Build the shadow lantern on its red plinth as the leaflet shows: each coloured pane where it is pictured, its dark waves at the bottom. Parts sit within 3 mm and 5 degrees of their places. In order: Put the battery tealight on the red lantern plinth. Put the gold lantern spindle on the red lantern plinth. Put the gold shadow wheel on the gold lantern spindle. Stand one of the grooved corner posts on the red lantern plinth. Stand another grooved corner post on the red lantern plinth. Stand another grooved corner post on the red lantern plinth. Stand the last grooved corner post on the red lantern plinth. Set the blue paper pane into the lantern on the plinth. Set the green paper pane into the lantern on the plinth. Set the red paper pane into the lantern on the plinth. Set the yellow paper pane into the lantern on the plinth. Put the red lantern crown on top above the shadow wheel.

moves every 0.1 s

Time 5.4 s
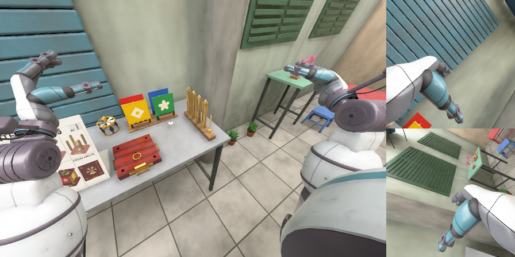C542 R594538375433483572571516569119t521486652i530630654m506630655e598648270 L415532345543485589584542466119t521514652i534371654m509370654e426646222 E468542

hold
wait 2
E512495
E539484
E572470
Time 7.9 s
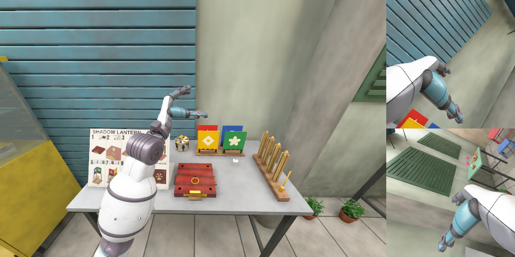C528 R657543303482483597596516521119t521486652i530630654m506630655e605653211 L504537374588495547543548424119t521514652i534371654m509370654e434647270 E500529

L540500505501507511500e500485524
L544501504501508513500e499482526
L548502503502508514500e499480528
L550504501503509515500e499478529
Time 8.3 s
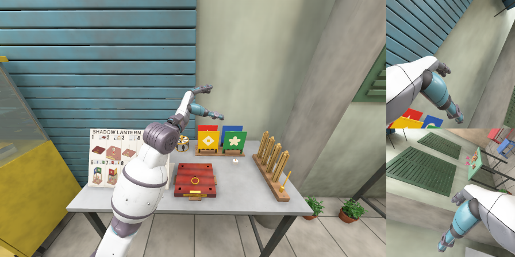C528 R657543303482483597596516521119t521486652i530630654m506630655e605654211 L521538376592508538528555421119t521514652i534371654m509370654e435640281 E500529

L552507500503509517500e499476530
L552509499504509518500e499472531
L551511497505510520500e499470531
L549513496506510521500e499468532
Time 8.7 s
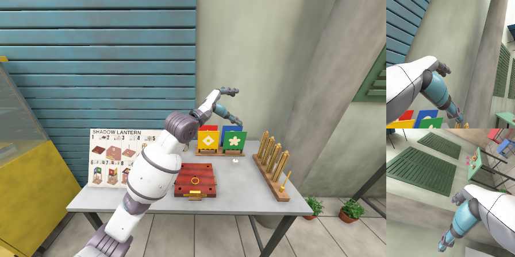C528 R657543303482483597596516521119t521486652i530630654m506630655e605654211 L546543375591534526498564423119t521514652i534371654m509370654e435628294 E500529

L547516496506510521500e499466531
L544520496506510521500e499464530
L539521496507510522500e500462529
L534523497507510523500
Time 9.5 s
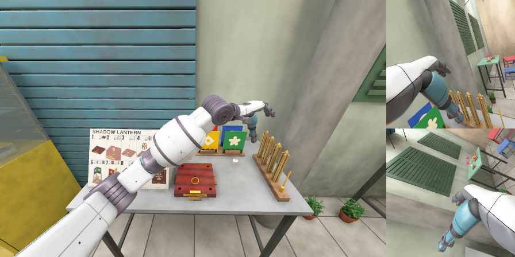C528 R657543303482483597596516521119t521486652i530630654m506630655e605653211 L575564374557581516437555446119t521514652i534371654m509370654e436596317 E500529

L505523507507508521500e498459517
L500521509507508521500e500460515
L496520511506507520500e500461513
L493517513505506518500e499462511
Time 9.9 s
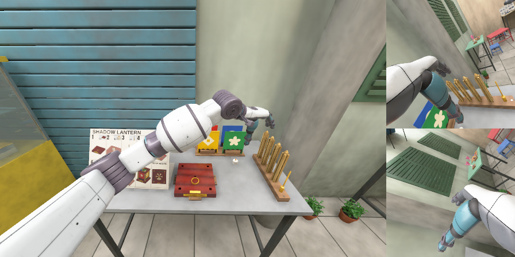C528 R657543303482483597596516521119t521486652i530630654m506630655e605654211 L574575378532593520417537459119t521514652i534371654m509370654e436579324 E500529

L490514514505506517500e499464509
L487511514505506516500e499466508
L486508514504505514500e499469506
L486506514503504513500e499472504
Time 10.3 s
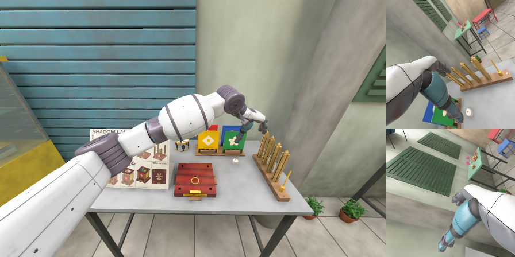C528 R657543303482483597596516521119t521486652i530630654m506630655e605653211 L568580384511596525407519468119t521514652i534371654m509370654e435564327 E500529

L486504513503503511500e501474504
L487504511502502510500e501478503
L488502510502502508500e500481502
L490500509502502507500e500484501
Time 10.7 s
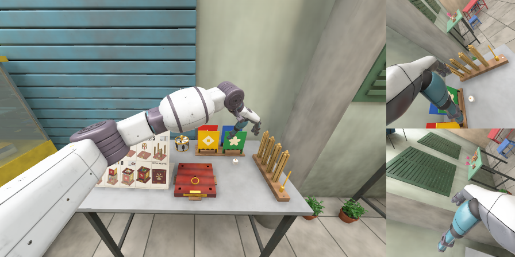C528 R657543303482483597596516521119t521486652i530630654m506630655e605653211 L562582389498596529404506473119t521514652i534371654m509370654e435554328 E500529

L491500507501502506500e501488501
L494499505e500491501
L497500503500500502500
hold
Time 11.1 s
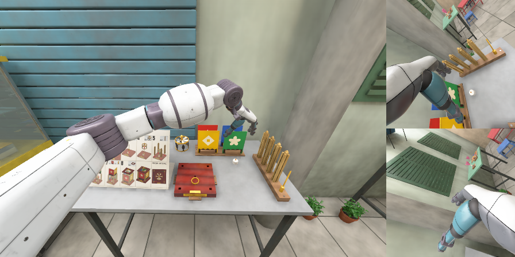C528 R657543303482483597596516521119t521486652i530630654m506630655e605653211 L559582392492595529403500474119t521514652i534371654m509370654e435550329 E500529

L500500499
hold
hold
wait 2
Ri502500500m501500500
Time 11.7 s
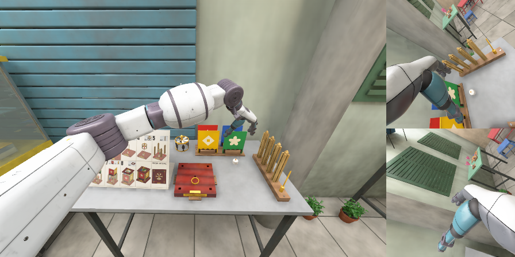C528 R657543303482483597596516521119t521486652i530630654m506630655e605653211 L559582392492595529403500474119t521514652i534371654m509370654e435550329 E500529

Ri503500500m502500500
Ri503500500m503500500
hold
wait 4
R499500501
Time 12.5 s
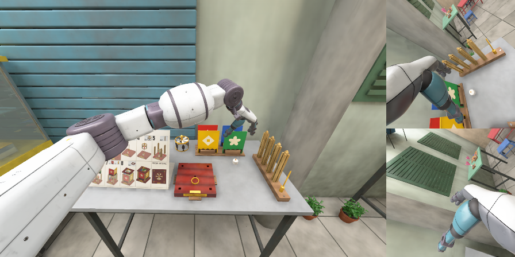C528 R657543303482483597596516521119t521486652i533629654m509630655e605653211 L559582392492595529403500474119t521514652i534371654m509370654e435550329 E500529

R498499503499499498500
R495499506498497496500e505497500
R492499510496496493500e507496501
R489498513495495491500e510494501
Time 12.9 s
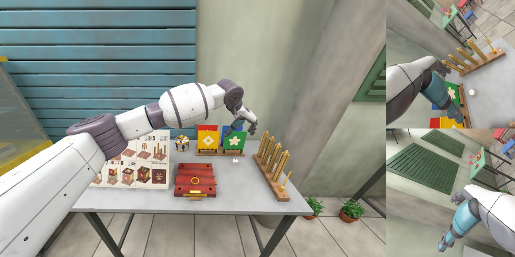C528 R655543305477487597596511524119t521486652i533629654m509630655e607652211 L559582392492595530403500474119t521514652i534371654m509370654e435550329 E500529

R486498516494494489500e513493500
R483499518493493487500e516492500
R480500520492491484500e519490501
R478500522492489482500e521488501
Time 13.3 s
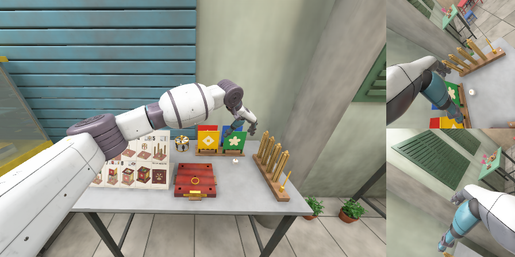C528 R647543313466503594594495534119t521486652i533629654m509630655e614649212 L559582392492595529403500474119t521514652i534371654m509370654e435550329 E500529

R476501523492488480500e523486501
R473504523491488478500e525485501
R471506523491487476500e526483501
R470507522491485475500e527481501
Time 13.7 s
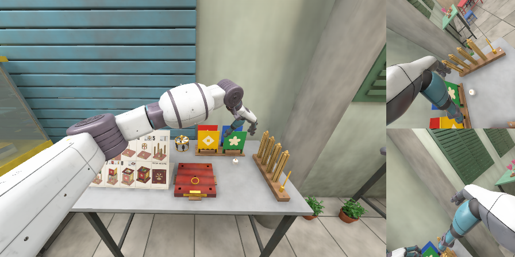C528 R636545322455524586583474550119t521486652i533629654m509630655e624642212 L559582392492595529403500474119t521514652i534371654m509370654e435550329 E500529

R469509520491484474500e528478502
R469512519492483472500e528477502
R470515517493482471500e528476501
R471517515493481471500e528474502
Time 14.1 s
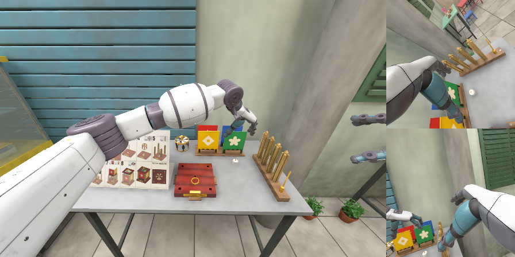C528 R622552330452554569552454572119t521486652i533629654m509630655e636633213 L559582392492595530403500474119t521514652i534371654m509370654e435550329 E500529

R473519512494480471500e528473502
R475520510495479472500e527472502
R477521508495479473500e526470503 L500500500
R480521506496478473500e524469503
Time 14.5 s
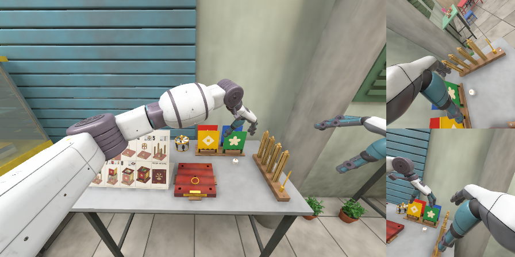C528 R610563334465580548500448586119t521486652i533629654m509630655e648620214 L559582392492595530403500474119t521514652i534371654m509370654e435550329 E500529

R482522504497477474500
R485523502497477476500
R488522501497478477500
R491521500498478479500
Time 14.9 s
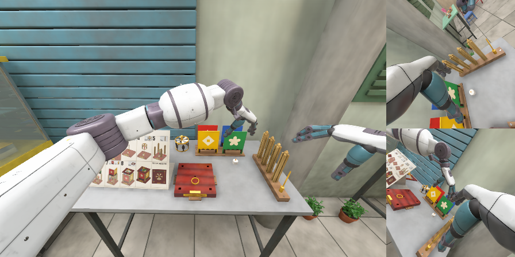C528 R604573334484592536453461579119t521486652i533629654m509630655e658606215 L559582392492595529403500474119t521514652i534371654m509370654e435550329 E500529

R493520499499478481500e516471502
R494519498499480483500e515471501
R496517497498481485500e514472502
R498516497498482487500e512474503
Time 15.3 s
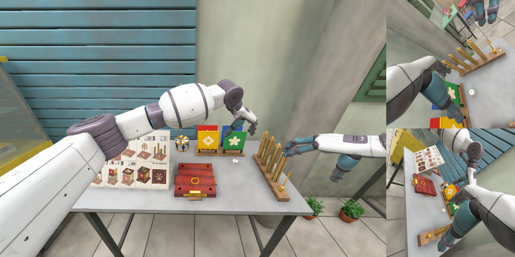C528 R602582333499595532423479560119t521486652i533629654m509630655e664594216 L559582392492595530403500474119t521514652i534371654m509370654e435550329 E500529

R499515497499483489500e510476502
R500513497499484491500e509478501
R500511497499486492500e507480502
R501509498499489493500e506482502
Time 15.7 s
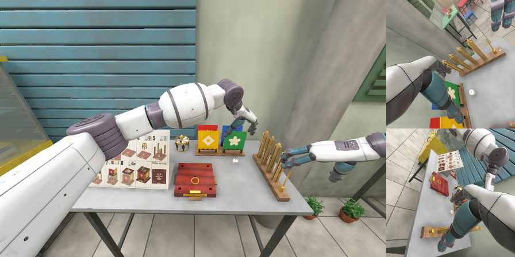C528 R603588332506595531408493539119t521486652i533629654m509630655e668585217 L559582392492595529403500474119t521514652i534371654m509370654e435550329 E500529

R501508498499491495500e505485501
R501506498499492496500
R501504498500494497500
R500502499500497498500
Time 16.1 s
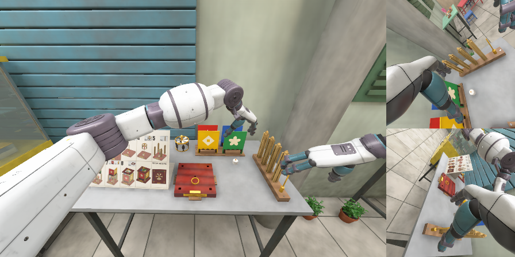C528 R603590331508594532404499528119t521486652i533629654m509630655e670580217 L559582392492595529403500474119t521514652i534371654m509370654e435550329 E500529

hold
R500500500
hold
hold
R501507503t500503501i500494501m500497500 L502506502t500497501i500506501m500503500
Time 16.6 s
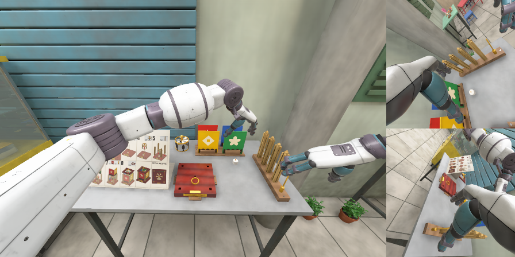C528 R603591331509594532404500527119t521486652i533629654m509630655e670579218 L559582392492595529403500474119t521514652i534371654m509370654e435550329 E500529

R502515506t500506501i500490501m500493500 L504514504t500494501i500510501m500507500
R504527511t500509501i500489500m500490500 L508527509t500491501i500512500m500510500
R505537516500499500500t500511501i500490500m500489500 L511536513498500499500t500489501i500510500m500511500
R505545519t500511500i501490500m500489500 L512545515495500499500t500489500i500510500m500511500
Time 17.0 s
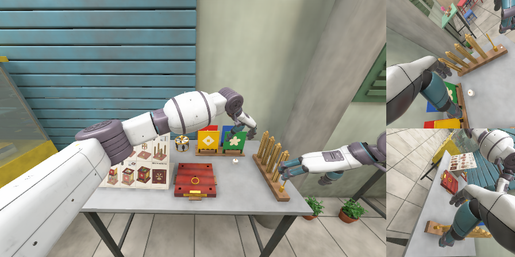C528 R604600334509595531404500527105t522494653i533618655m509622654e669582218 L561590395492595529403500474105t522506653i534383655m509378654e439556329 E500529

R504548519500500500500t500511500i501490500m500489500 L512547517494500498500t500489500i500510500m500511500e520524498
R502547515t500510500i500489500m500489500 L511549517493500497500t500490500i500511500m500511500e521524497
R500542511t500510500i500489500m500489500 L510548516494501497500t500490500i500511500m500511500e523524497
R499531506t500511500i500489500m500489500 L507546513495500498500t500489500i500505500m500511500
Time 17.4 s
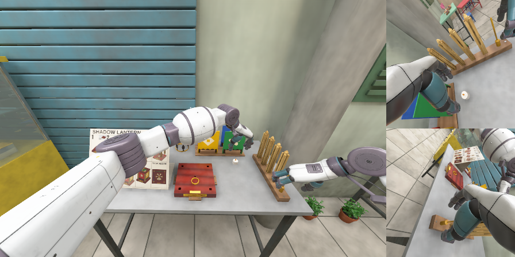C528 R605622342508595530403500526074t522509654i534603655m509606654e666590220 L567613402496598518403500475075t522491654i534398655m509394654e449567327 E500529

R500519502t500510500i500489500m500489500 L505541510497500499500i500504500m500505500
R500509500500500499500t500509500i500489500m500489500 L503530505499500499500t500498500m500504500
Rt500509500i500495500m500489500 L501518502t500498500
Rt500509500i500495500m500495500 L500508501t500494499i500504499m500505499
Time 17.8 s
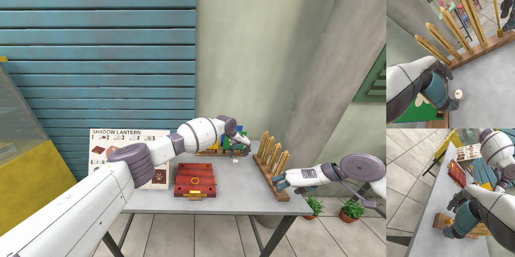C528 R605627343509595531404501526049t522521654i534590655m509592655e665592220 L568627405497599514403501475063t522484654i534401655m509401655e454574326 E500529

Rt500503500m500495500 L500503500500500500500t499500500i500501500m501501500
Rt500507499i499493499m500495499 Lt499500500
R500500500t500501500i500499500m500499500 Lt500502500
Rm500499500 Li500499500m500499500
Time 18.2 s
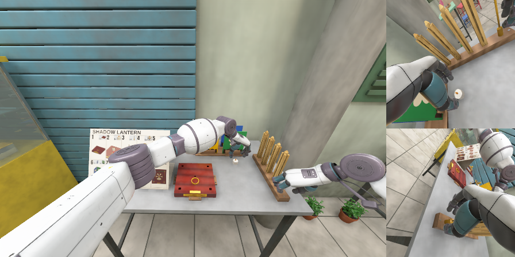C528 R605627343509595531404501526037t522527653i533585654m509586654e665592220 L568628405497599514403501475060t521482653i534402655m509402654e455575326 E500529

Rt500501500m500501500
hold
hold
L499505500t500496500i500504500m500504500
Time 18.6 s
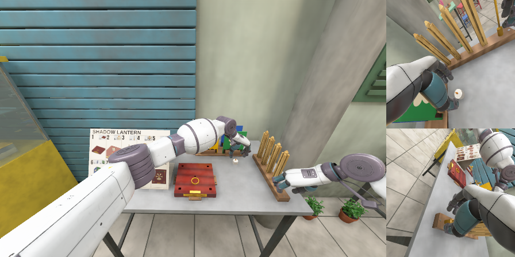C528 R605627343509595531404501526038t522529653i534587655m509587654e665592220 L568628405497599514403501475061t521483653i534402655m509402654e454575326 E500529

L498512501t500495500i500505500m500505500
L498521501t500495500i500505500m500505500
L499525501t500496500i500505500m500505500
L500522501t500496500i500505500m500505500e502508497
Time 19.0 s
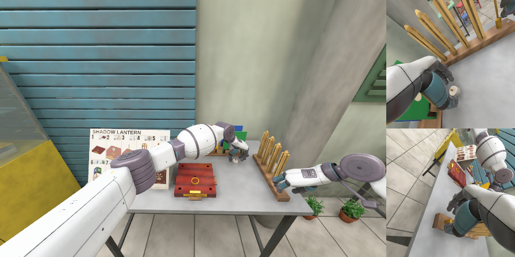C528 R605627343509595531404501526037t522529653i534587655m509587654e665592220 L568637405497599514403500475048t522477653i534408655m509409654e455579324 E500529

L500515501i500505500m500505500
L500507501t500496500i500505500m500505500
Lt500496500i500505500m500505500
Lt500496500i500505500m500505500
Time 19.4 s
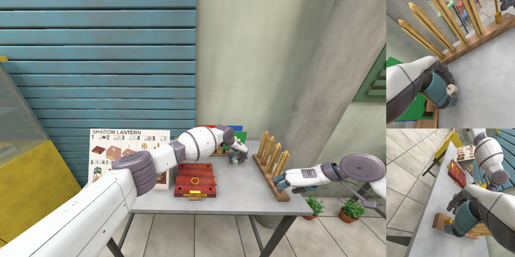C528 R605627343509595531404501526037t522529653i534587655m509587654e665592220 L568640406497599514403501475038t522473653i534415655m509415654e456580324 E500529

Lt500496500i500505500m500505500
Lt500496500i500505500m500505500
Lt500496500i500505500m500505500
Lt500496500i500505500m500505500
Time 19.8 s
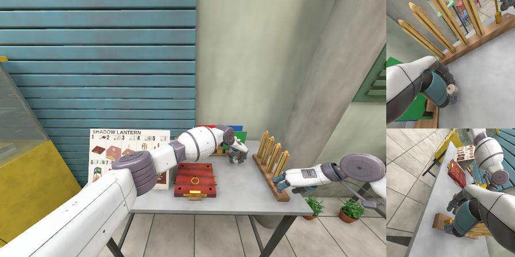C528 R605627343509595531404501526037t522529653i534587655m509587654e665592220 L568640406497599514403501475028t522468653i534421655m509421655e456580324 E500529

Lt500495500i500505500m500505500
Lt500499500i500501500m500501500
Lt500494499i499502499m500502499
Lt500490498i499503499m499504498
Lt501487497i499505498m499505497
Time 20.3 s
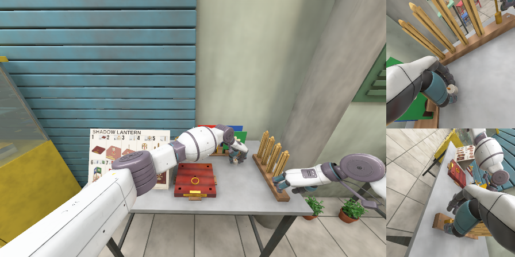C528 R605627343509595531404501526037t522529653i534587655m509587654e665592220 L568640406497599514403501475025t522467653i534422655m509422655e456580324 E500529

hold
Lt501487497i499507498m500507498
hold
hold
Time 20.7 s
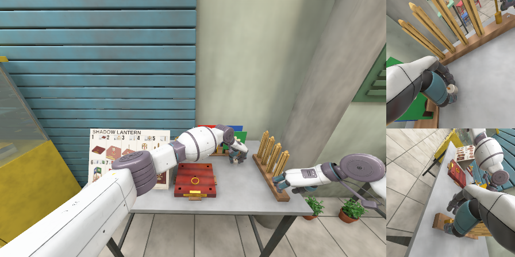C528 R605627343509595531404501526037t522529653i534587655m509587654e665592220 L567640406497599514403501475024t522466653i534423654m509423655e456580324 E500529

L500494500
L499486499
L494477498
L486473495499501500500
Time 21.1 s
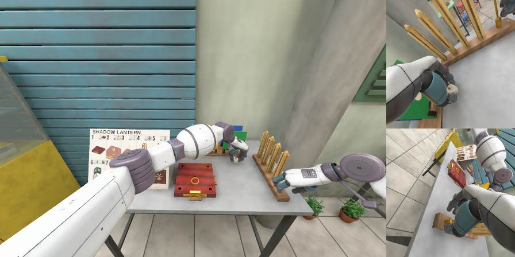C528 R605627343509595531403501526037t522529653i534587655m509587654e665592220 L566634405497599514403501475023t522466653i534423654m509423655e453578325 E500529

L473473490499502500500e465490503
L463476485500502500500e453492501
L457481481499503500500e448495497
R499499500500500500500 L456485478499503500500e448497494
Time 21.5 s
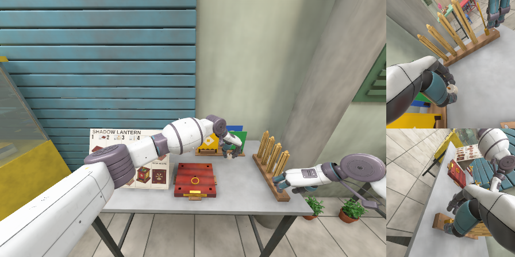C528 R605627343509595531403501526037t522529653i534587655m509587654e665592220 L555625400497599515403501477023t522466653i534423654m509423655e435574325 E500529

R500500500 L456488476499503500500e449499491
L456489475498503500500e451499489
L456490474498503500500e452499487
L457490472499503500500e453499485
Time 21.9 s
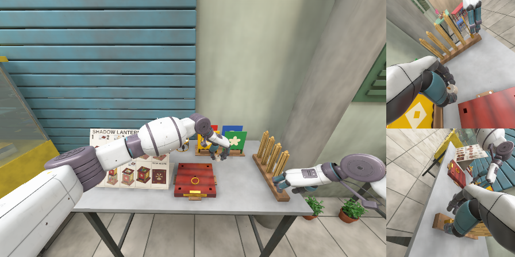C528 R605627343509595531403500526037t522529653i534587655m509587654e665592220 L536619390498599515402501481023t522466653i534423654m509423655e412574320 E500529

L458491470499503500500e455498483
L459493469498503500500e456498481
L460495468498503501500e457498479
L462498468e460499478
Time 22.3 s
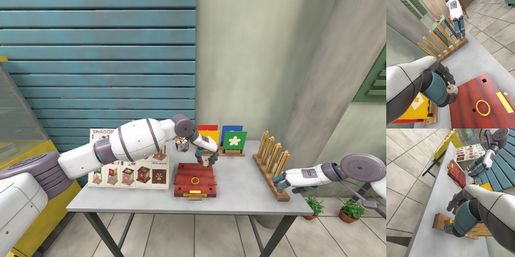C528 R605627343509595531403500526037t522529653i534587655m509587654e665592220 L515615375499599515401501486023t522466653i534423654m509423655e393573311 E500529

L467503471498502500500e465501478
L473512475
L484522484
L493528493
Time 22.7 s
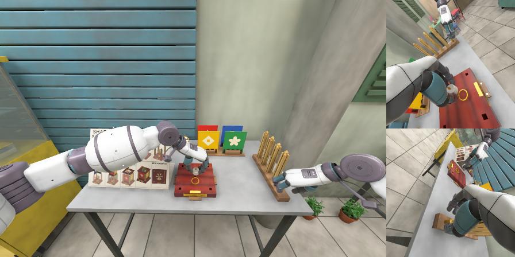C528 R605627343509595531403500526037t522529653i534587655m509587654e665592220 L504620364499599515401501488023t522466653i534423654m509423655e381576303 E500529

L498525498
L500517499
L501508499
hold
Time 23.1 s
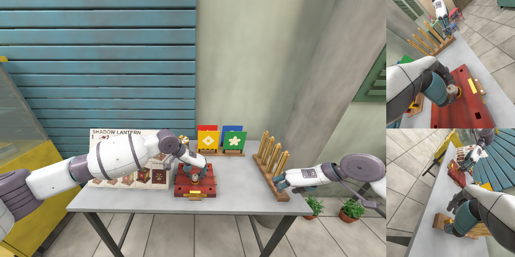C528 R605627343509595531403500526037t522529653i534587655m509587654e665592220 L504627363499599514401501488023t522466653i534423654m509423655e380579301 E500529

hold
hold
hold
L500503501
L500505502
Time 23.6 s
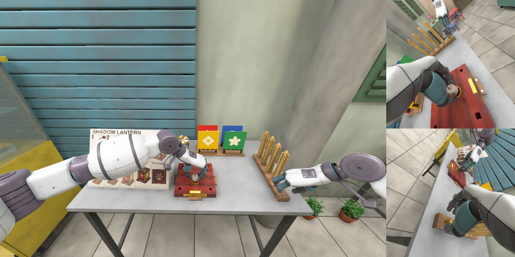C528 R605627343509595531403501526037t522529653i534587655m509587654e665592220 L504628364499599514401501488023t522466653i534423654m509423655e380580301 E500529

L500506502500500499500
L500506501
hold
L500501500
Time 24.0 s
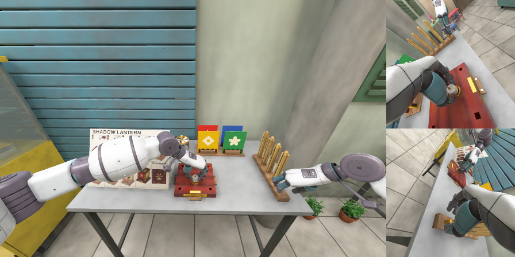C528 R605627343509595531403500526037t522529653i534587655m509587654e665592220 L504630364500599514401502488023t522466653i534423654m509423655e380581301 E500529

hold
hold
Lt500488497
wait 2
L500500500499500500500
L501501500
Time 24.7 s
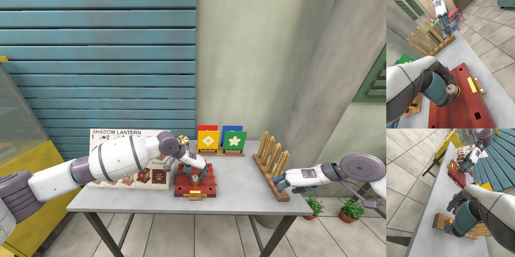C528 R605627343509595531403501526037t522529653i534587655m509587654e665592220 L504630364500599513401502488023t521466653i534423654m509423655e381581301 E500529

L501502500
L500504500
L500504500
L500504500
